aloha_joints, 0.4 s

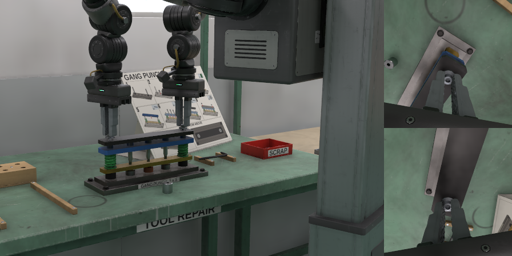R joints 96 16 -113 117 -68 -4 90, 424 -122 1012, 0 0 -100, 99 16 0, 11. L joints 104 7 -128 101 -52 7 -89, 496 98 1011, 0 0 -100, 100 -1 0, 12. Torso joints 873. Base. Camera -500 1135 1293, 57 -80 -19, -81 -58 1
[1.820, 0.126, -2.233, 1.764, -0.911, 0.131, -1.549, 0.11, 1.675, 0.282, -1.971, 2.047, -1.193, -0.076, 1.566, 0.10, 0.873, 0.000, 0.000, 0.000]

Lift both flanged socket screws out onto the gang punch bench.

[1.736, 0.178, -2.087, 1.748, -1.060, 0.074, -0.595, 0.00, 1.705, 0.270, -2.022, 2.052, -1.138, -0.074, 0.566, 0.00, 0.875, 0.000, 0.000, 0.000]
